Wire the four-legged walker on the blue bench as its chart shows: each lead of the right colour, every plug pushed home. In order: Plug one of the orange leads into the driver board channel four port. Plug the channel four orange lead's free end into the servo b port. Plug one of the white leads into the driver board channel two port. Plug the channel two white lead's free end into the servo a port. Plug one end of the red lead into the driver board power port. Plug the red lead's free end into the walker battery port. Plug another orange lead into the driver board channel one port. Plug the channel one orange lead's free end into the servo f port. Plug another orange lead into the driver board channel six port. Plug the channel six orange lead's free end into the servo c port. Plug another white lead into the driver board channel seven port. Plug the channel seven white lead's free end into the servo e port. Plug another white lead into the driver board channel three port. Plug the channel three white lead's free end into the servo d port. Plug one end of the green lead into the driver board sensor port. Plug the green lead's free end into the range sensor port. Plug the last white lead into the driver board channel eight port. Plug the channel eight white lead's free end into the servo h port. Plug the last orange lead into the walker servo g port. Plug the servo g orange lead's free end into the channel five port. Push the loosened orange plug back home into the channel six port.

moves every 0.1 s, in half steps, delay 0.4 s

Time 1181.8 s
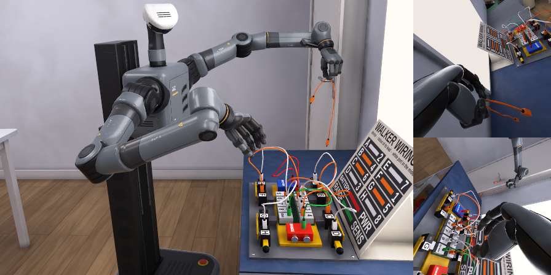C517 R530589510554584493534485593031t517523624i526570624m506571624r485570621e422590497 L627566659500600500471500596000t518462608i524450609m506455563r486457556e539531695

R517498575488496498500e535480483 L449428434
R517498575490496498500e545484484 L447438428
R519498577490498498500e549474482 L447452426
R519496577490498498500 L445466426
R519496577490496498500 L445482426500500500500
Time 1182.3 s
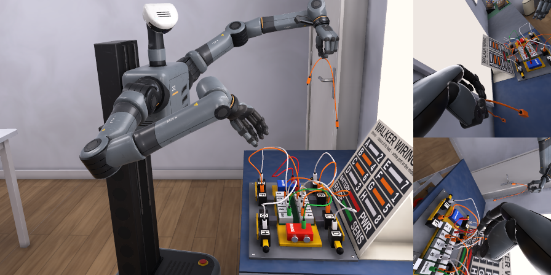C517 R535589531555582485532496595031t517523624i526570624m506571624r485570621e427586493 L617542645500600500471500596000t518462608i524450609m506455563r486457556e534519693

R517498575490496498500 L445494428
R519498575490498498500e586478495 L445500426
R519498575490498498500e596494504 L445500426
R521496575490496498500 L445500426
R525498575490496498500 L445500426
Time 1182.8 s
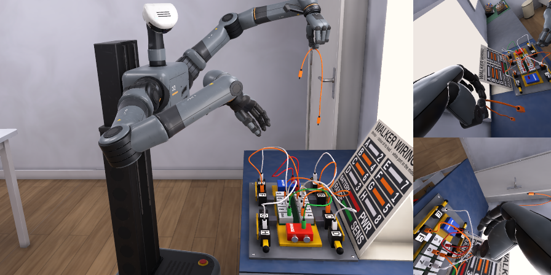C517 R539588552556580478529506595031t517523624i526570624m506571624r485570621e442576488 L602533624500600500471500596000t518462608i524450609m506455563r486457556e528510693

R533500569492498498500 L445500426e489478478
R542502560494498498500 L447500428
R550504544 L449500434
R553506530498498500500 L454500438
R549506518 L460500445
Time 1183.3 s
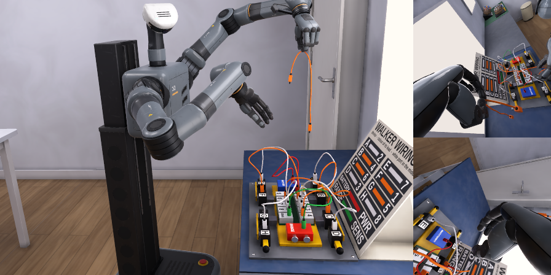C517 R546588572558576471528516595031t517523624i526570624m506571624r485570621e469573491 L587533604500600500471500596000t518462608i524450609m506455563r486457556e525505690

R542506512 L466500455
R534504509 L471500463
R524502507 L477498469
R512502504 L483500477
L487500484
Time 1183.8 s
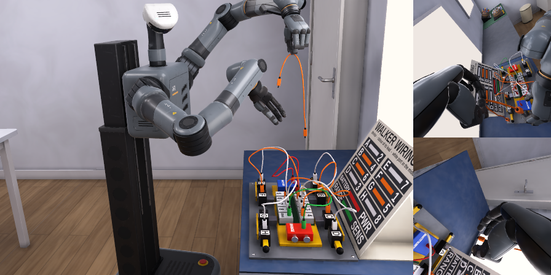C517 R559589582558575469527519594031t517523624i526570624m506571624r485570621e488575500 L574533586500600500471500596000t518462608i524450609m506455563r486457556e523500683

R500500500
L498500498
hold
hold
hold
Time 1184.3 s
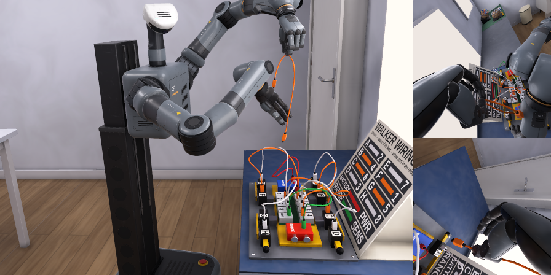C517 R564590583558575469527519595031t517523624i526570624m506571624r485570621e492575503 L569533580500600500471500596000t518462608i524450609m506455563r486457556e523498679

hold
hold
hold
hold
hold
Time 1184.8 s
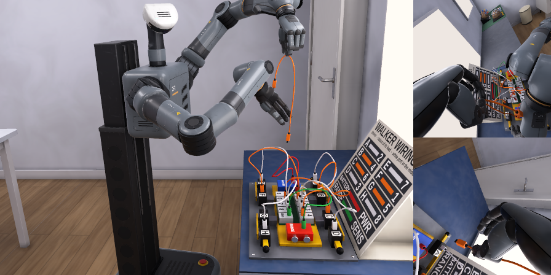C517 R564590583558575469527518595031t517523624i526570624m506571624r485570621e492575503 L569533579500600500471500596000t518462608i524450609m506455563r486457556e523498679

hold
hold
hold
hold
hold
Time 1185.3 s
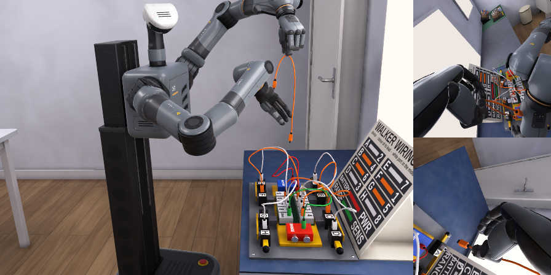C517 R564590583558575469527518595031t517523624i526570624m506571624r485570621e492575503 L569533580500600500471500596000t518462608i524450609m506455563r486457556e523498679

hold
hold
hold
hold
hold
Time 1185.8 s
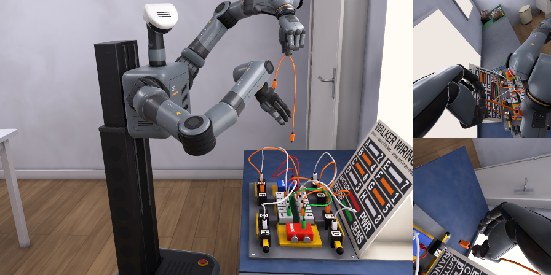C517 R564590583558575469527519595031t517523624i526570624m506571624r485570621e492575503 L569533580500600500471500596000t518462608i524450609m506455563r486457556e523498679

hold
hold
hold
hold
hold
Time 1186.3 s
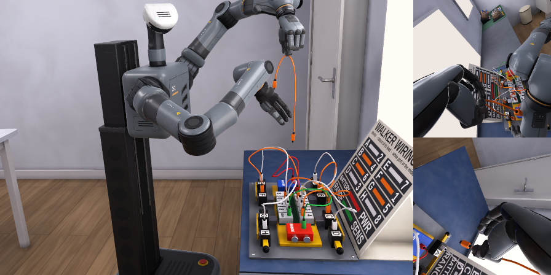C517 R564590583558575469527518595031t517523624i526570624m506571624r485570621e492575503 L569533580500600500471500596000t518462608i524450609m506455563r486457556e523498679

hold
hold
hold
R514516493502508500500r500501500
R530534487502516502500
R535544485502520504500
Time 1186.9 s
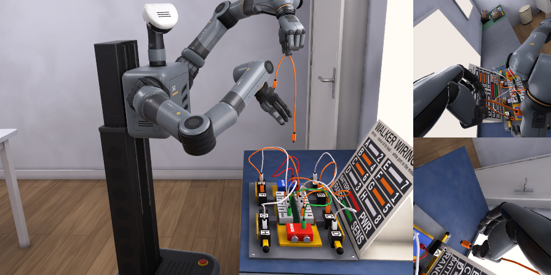C517 R564590583558575469527518595031t517523624i526570624m506571624r485570621e492575503 L569533580500600500471500596000t518462608i524450609m506455563r486457556e523498679

R535544483500520502500
R529538485500516502500
R520528491502512502500 L498498500
R510514496
R504502498500502498500
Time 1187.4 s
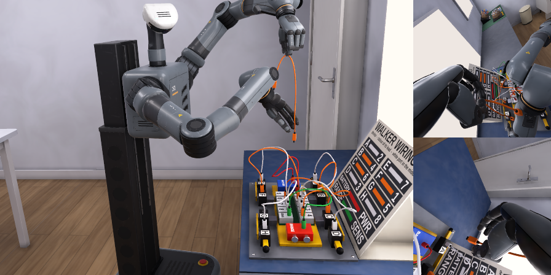C517 R570598580553577463538518591031t517523624i526570624m506571624r485571621e492578504 L569533580500600500471500596000t518462608i524450609m506455563r486457556e523498679

hold
hold
hold
hold
Rt500506500i500496500m500495500r500495500
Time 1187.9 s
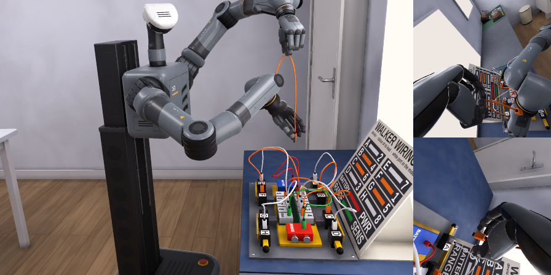C517 R574602578550577460544517588031t517523624i526570624m506571624r485571621e493580505 L569533580500600500471500596000t518462608i524450609m506455563r486457556e523498679

R500498500500498498500
Ri500496500m500495500r500495500
Rt500505500i500496500m500495500r501494500
Rt500505500i500496500m500495500r500494500
Rt500505500i500496500m500495500r501494500
Rt500505500i500496500m500495500r501494500
Rt500505500i500496500m500495500r501494500
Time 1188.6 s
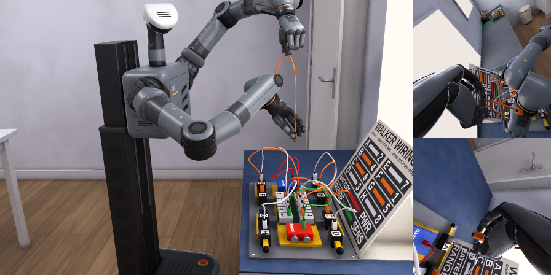C517 R574602578551576460544517588021t517529624i525567624m506566624r486566621e493580505 L569533580500600500471500596000t518462608i524450609m506455563r486457556e523498679

Rt500501500i500496500m500495500r501494500
Rt500506498i500498499m500499499r500498500
Rt502518493i499492497m500497498
Rt504529487i499486494m500494496
R500500500t504526488i499484494
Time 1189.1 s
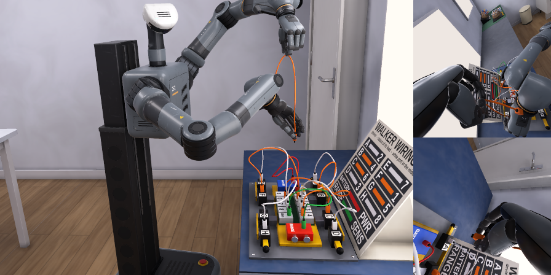C517 R574602578551576460544517588009t517535624i525561625m506559625r487557621e493580505 L569533580500600500471500596000t518462608i524450609m506455563r486457556e523498679

Rt504516494i499485495m500496499r500499500
Ri499484494m500497499
hold
Rt505515494
hold
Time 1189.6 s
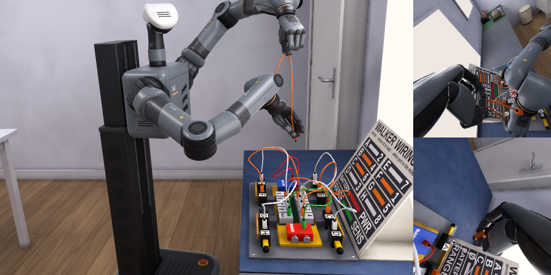C517 R574602578551576460544517588000t515542621i525562625m506555623r487555621e493580505 L569533580500600500471500596000t518462608i524450609m506455563r486457556e523498679

hold
hold
hold
hold
hold
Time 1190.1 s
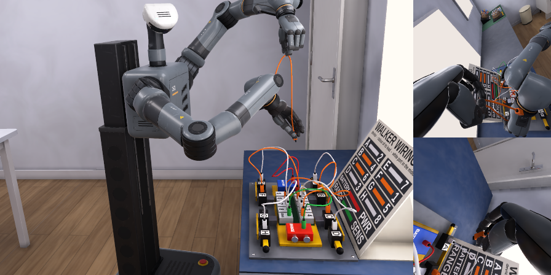C517 R574602578551576460544517588000t516541622i525562625m506554623r487554621e493580505 L569533580500600500471500596000t518462608i524450609m506455563r486457556e523498679

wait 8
Rt506515494i499483493m500498499
hold
hold
R495484476508500500500 L493488482
R488470452518498501500 L485474461
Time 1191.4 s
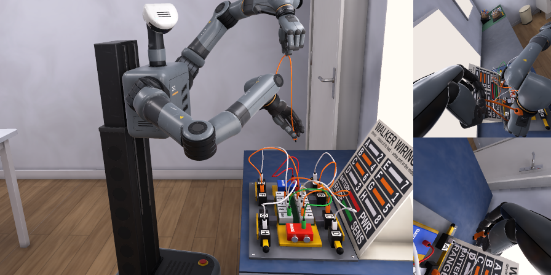C517 R574602578551576460544517588000t516541622i525562625m506554623r487554621e493580505 L569533580500600500471500596000t518462608i524450609m506455563r486457556e523498679

R481462433526496505500t505517493i498482493 L478466443
R479456423528496505500t506520491i498480492m500498499 L473466433
R475460419528498505500t506523489i498479491m500497498 L475474431
R467470419526498505500t506524488i498478490m500496498 L475486431
R459482421524498505500i498477490 L473496429
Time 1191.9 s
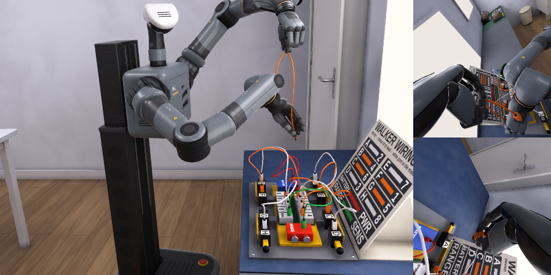C517 R573599574551579465543512590000t517541622i525562625m506554623r487554621e488580501 L568530576499600499471500596000t518462608i524450609m506455563r486457556e522497675

R453490422522498503500t507524489 L473506425e490498436
R451496422520498503500 L471512423
R449500422518498503500 L471516425
R449504424516498503500 L473520427
R449510426516498505500t504526487i498481493m500495498r500499500 L475526427
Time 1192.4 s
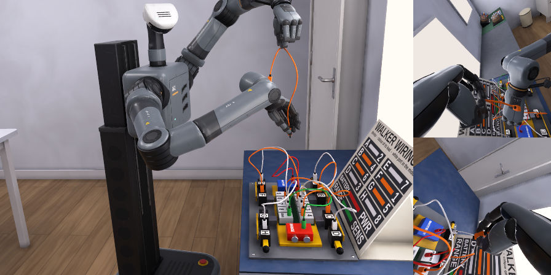C517 R563590551547588491540488591000t516542622i525562625m506553623r487554621e466581492 L560525554499600500471500596000t518462608i524450609m506455563r486457556e521495658

R451524428512498504500 L475536429
R453538432508498502500 L475550431
R456552440 L478562439
R462562447 L480568447
R468572457 L484576459
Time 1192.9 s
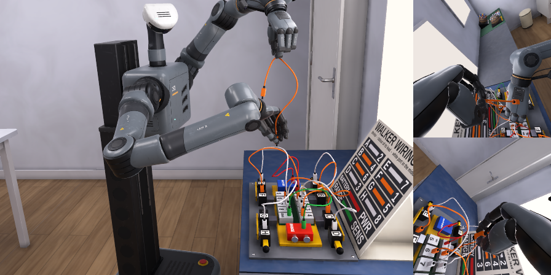C517 R549591530545589507539474588000t516543622i525563625m506553623r487553621e443585491 L553530533500600500471500596000t518462608i524450609m506455563r486457556e519498640

R477580467e471532523 L489582468
R487586480500500502500e483534523 L493586482
R496588492e489532520 L498588496
R500582500e493528518 L500580502
R500574504e497526518 L500572502
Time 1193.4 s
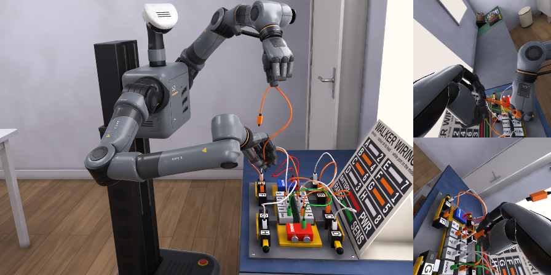C517 R538607515544589510538471588000t515543621i525563625m506554623r487553621e429592496 L547549518500600500471500596000t518462608i524450609m506455563r486457556e519505627

R500560502 L500558502
R500542502 L500542500
R500522500 L500524502
hold
R500500502
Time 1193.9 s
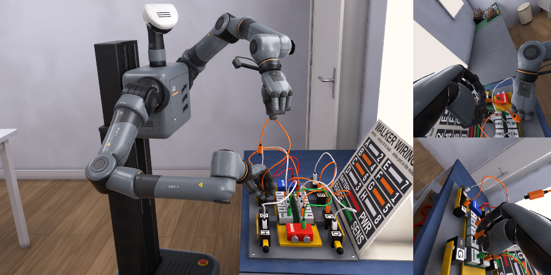C517 R538630514544589510538471588000t515543621i525563625m506554623r487553621e426601502 L547571517500600500471500596000t518462608i524450609m506455563r486457556e522510626

hold
hold
hold
hold
hold
